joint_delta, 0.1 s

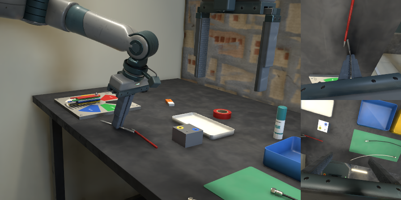R joints 99 38 -88 97 -82 97 -120, 625 -202 229, 0 0 -100, 0 -100 0, 128. L joints 86 22 -104 85 82 -94 -15, 639 185 16, -6 34 -94, -98 -18 0, 5. Torso joints 677. Camera 131 -545 343, 63 73 -27, 76 -65 4

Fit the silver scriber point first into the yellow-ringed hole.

R500500500501500500501500 L514538533537518520493495
